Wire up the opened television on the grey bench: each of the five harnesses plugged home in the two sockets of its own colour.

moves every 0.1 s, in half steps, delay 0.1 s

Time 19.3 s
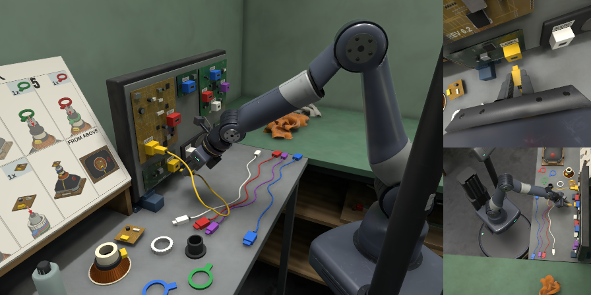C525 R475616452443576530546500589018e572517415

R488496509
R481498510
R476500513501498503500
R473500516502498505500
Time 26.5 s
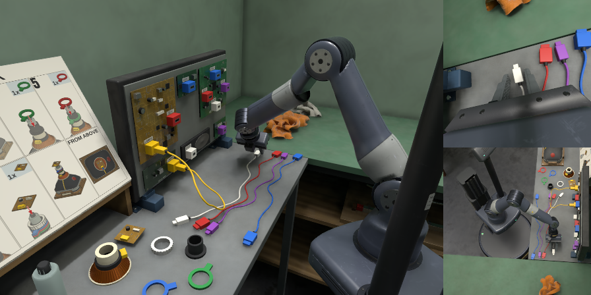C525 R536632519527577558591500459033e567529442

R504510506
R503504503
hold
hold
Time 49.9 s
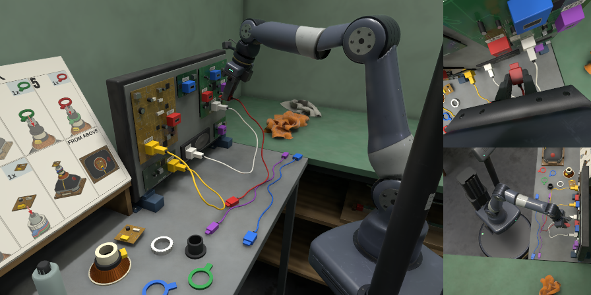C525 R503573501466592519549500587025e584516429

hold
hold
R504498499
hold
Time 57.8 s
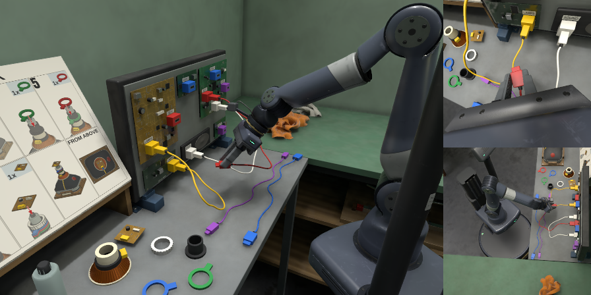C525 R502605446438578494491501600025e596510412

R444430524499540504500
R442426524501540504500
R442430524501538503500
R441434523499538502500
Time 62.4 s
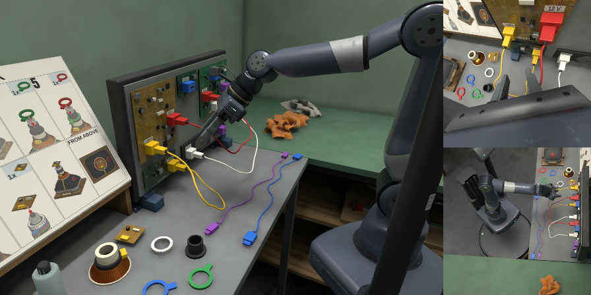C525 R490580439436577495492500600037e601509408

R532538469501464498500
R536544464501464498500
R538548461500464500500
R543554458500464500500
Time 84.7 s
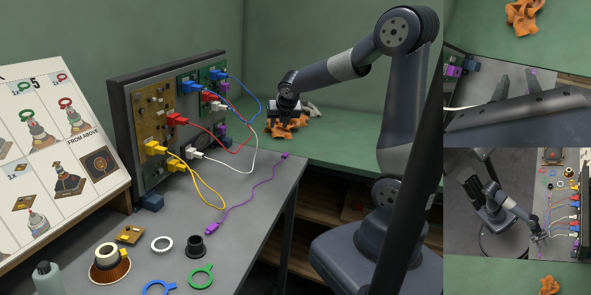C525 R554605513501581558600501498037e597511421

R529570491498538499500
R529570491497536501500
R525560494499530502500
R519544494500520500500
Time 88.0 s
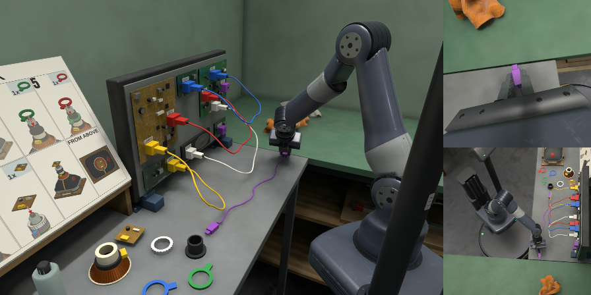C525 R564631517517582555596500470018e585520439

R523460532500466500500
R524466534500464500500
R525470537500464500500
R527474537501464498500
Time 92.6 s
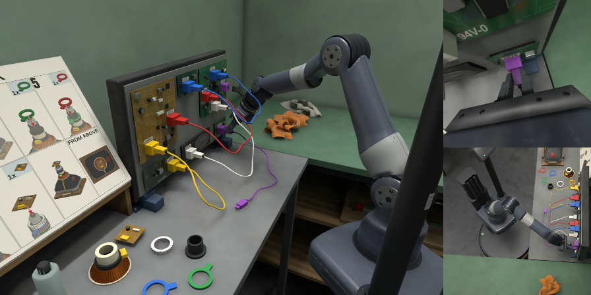C525 R507614529448582526545500589018e579527450

hold
R503500499500500500512
hold
hold
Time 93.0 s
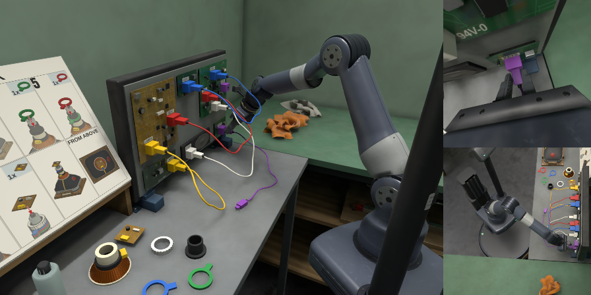C525 R507615529448582526545500589027e579528450

hold
R508496496
R533486486
R561476473
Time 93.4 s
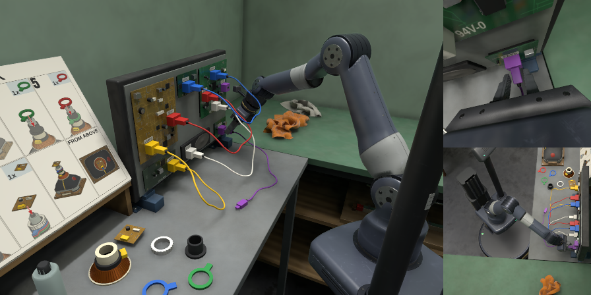C525 R508614528448582526545500589030e579527450

R578476462500492500500
R582484455500482500500
R586490451500476500500
R587492442499474502500
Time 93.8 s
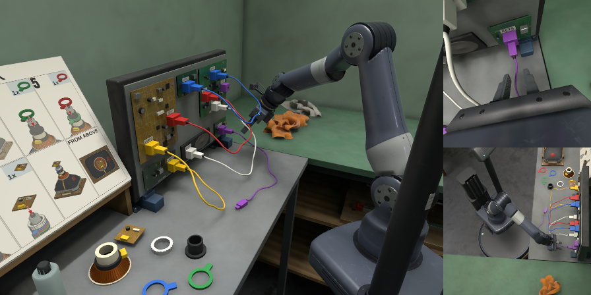C525 R525610520446581521537500593030e589520443

R585496435499470502500
R580500427499466502500
R560506418499464502500
R537510411499464502503
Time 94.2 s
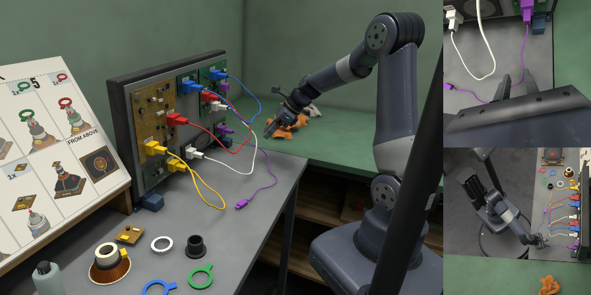C525 R542609505441580508515501599030e599515435

R515512401499462502500
R500514396499462502505
R483516396499466502500
R474516397499466502500
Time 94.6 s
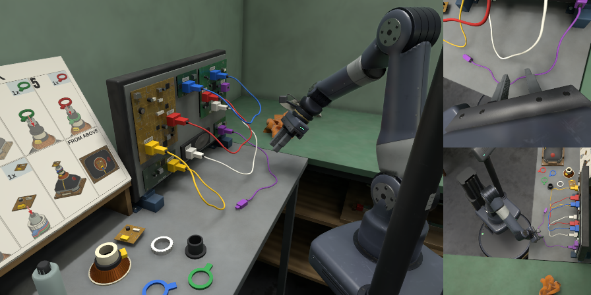C525 R545612483439579492487501599035e602512427

R467516397499466502500
R462516399499468502500
R455516401499470504500
R451516408499472504503
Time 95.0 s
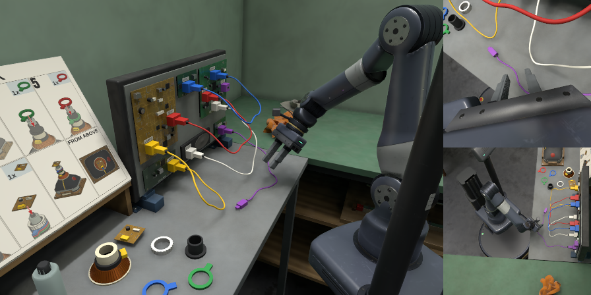C525 R537616461442578477464500593035e600511422

R444522414497474501500
R441526421497476501500
R449532437499482502500
R462532458499488502500
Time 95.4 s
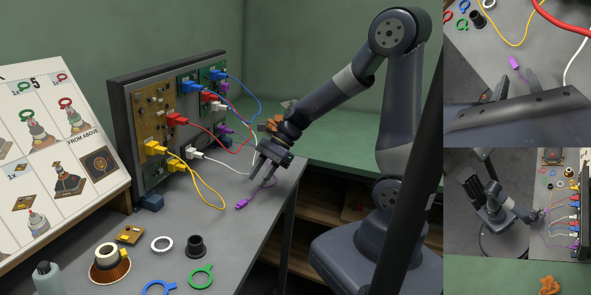C525 R524621443446577466447500585038e595512421

R480520480499492502500
hold
hold
hold
R490516492500502500500
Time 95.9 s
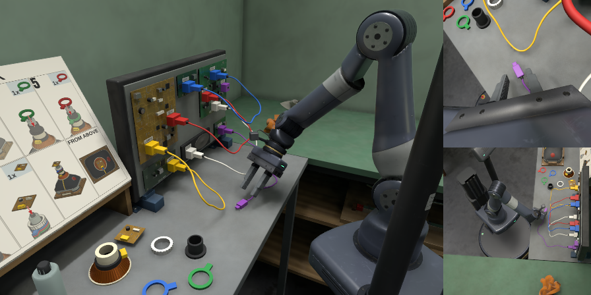C525 R521625439447577463443500582038e589513424

R478534485
R478536485500502500500
R484528490
R492518493
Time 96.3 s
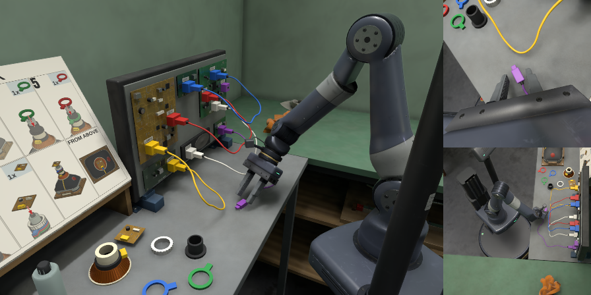C525 R517631436447577464444500583038e584515426

R495510496
R499504497
hold
hold
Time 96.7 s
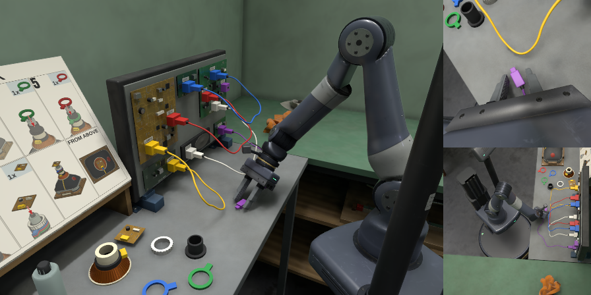C525 R515634435447577464444500583038e581517428

R502498501500500500462
hold
hold
hold
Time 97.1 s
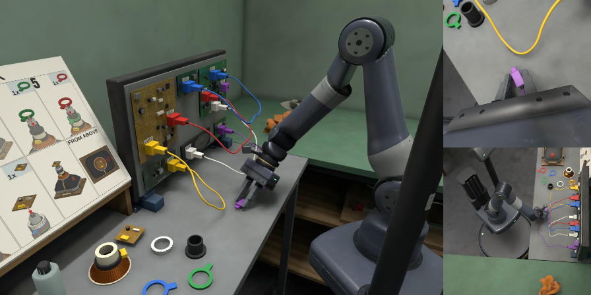C525 R515634435447577464444500583025e581516427

hold
hold
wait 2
R515482523499510502500
R531466550501520503500
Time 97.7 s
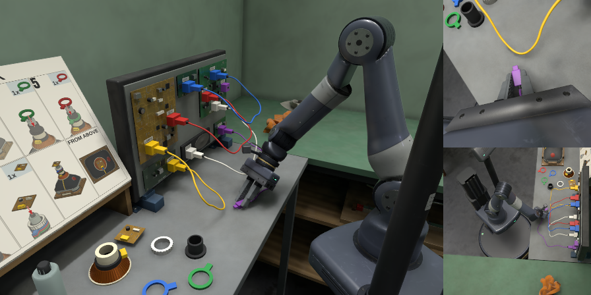C525 R515633436447577464445500583017e581516428

R539452568502526501500
R542446577502530501500
R542442583502530501500
R539444586502528501500
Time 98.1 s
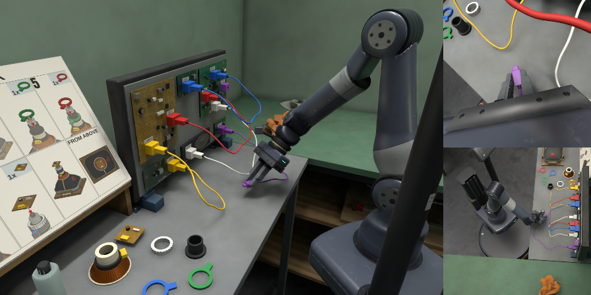C525 R524623451440576477463499593017e592513424

R532444586502524501500
R530444588502522501500
R528446587500520500500
R527446589500518500500
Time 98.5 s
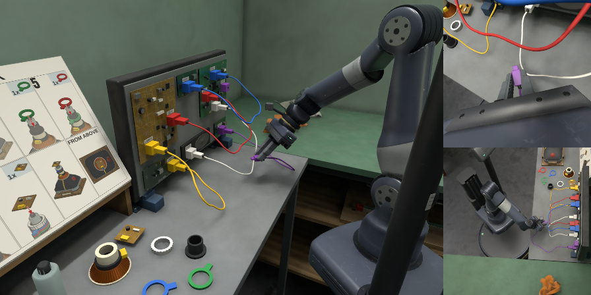C525 R531610470436576489480498598017e600511421

R523446589500518500500
R518446590502520501500
R510446591502522501500
R501446590500522500500
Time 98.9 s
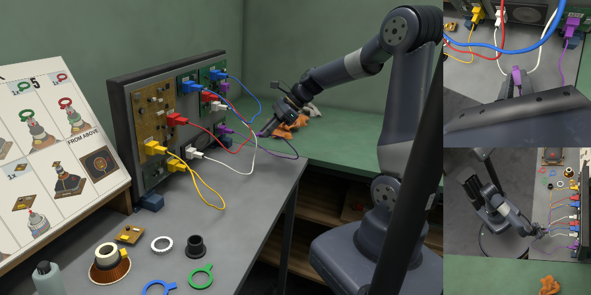C525 R535598490435576498495498600017e602511423

R488446591500526500500
R473446590500528500500
R461450584499530502500
R450452578497530501500
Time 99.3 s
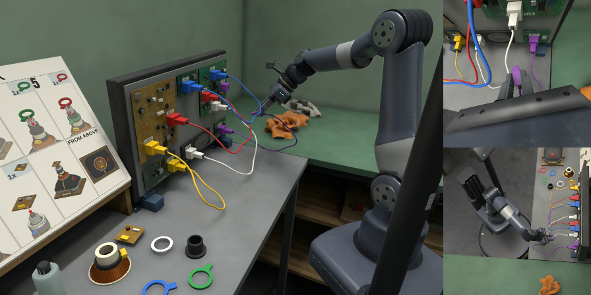C525 R531587511436577510514499599017e599513429

R443452575500532500500
R441452574500534500500
R449458558499530502500
R460468539499522502500
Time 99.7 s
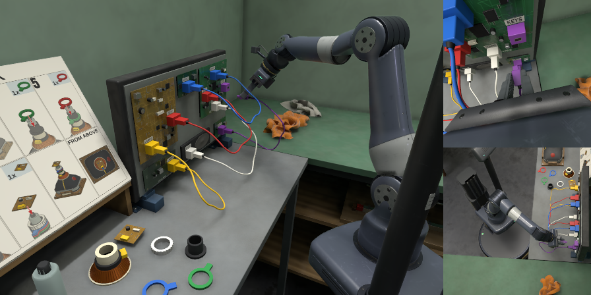C525 R519577527441577524537500593017e593517437

R477480522501514503500
hold
hold
hold
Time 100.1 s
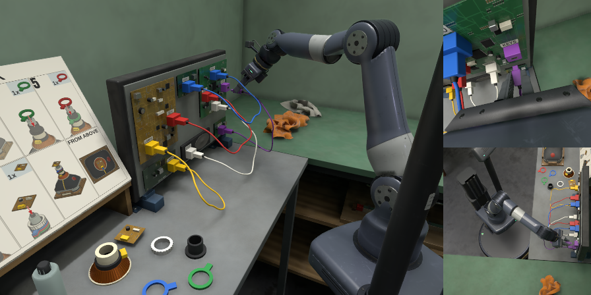C525 R515574531443577529545500589017e589519440

hold
hold
hold
hold
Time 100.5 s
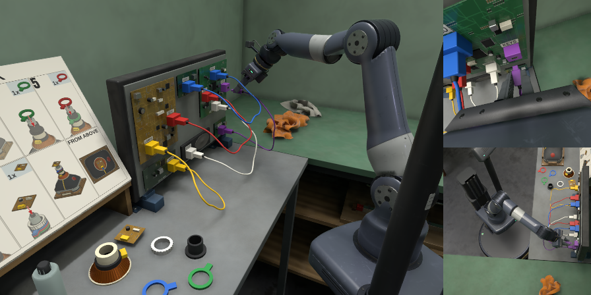C525 R515574531442576529545500589017e590519440

hold
hold
R496492505
R490488511
R487490512
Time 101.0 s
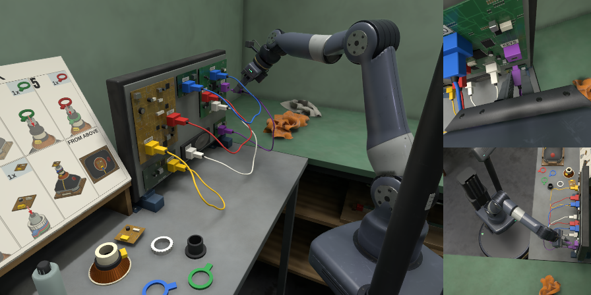C525 R514574532442576529545500589017e589519441

R486496508
R482498508
R475498510
R472502511503500503500
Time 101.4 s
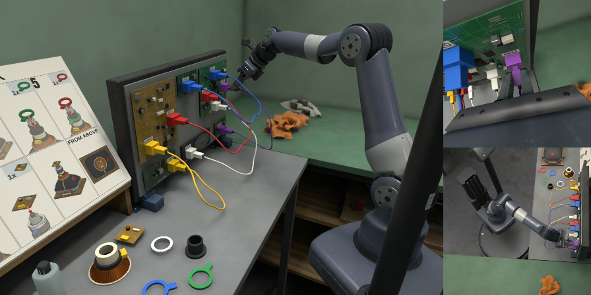C525 R511573534443577529545500589017e587521443

R468502512504500508500
R468502512
R470502512
hold
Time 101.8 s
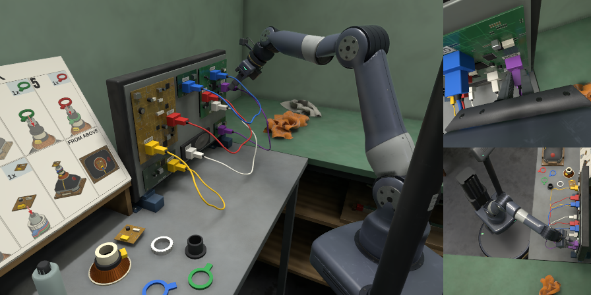C525 R510572535443577529545500589017e585522445

hold
R490500503503500503500
R503500499502500501500
R505500498
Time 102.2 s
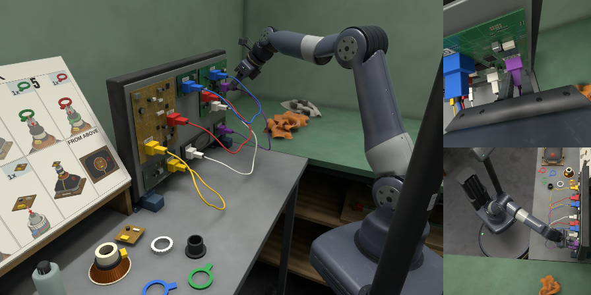C525 R509572535443577529545500589017e585522445

hold
hold
R501498496500498500512
hold
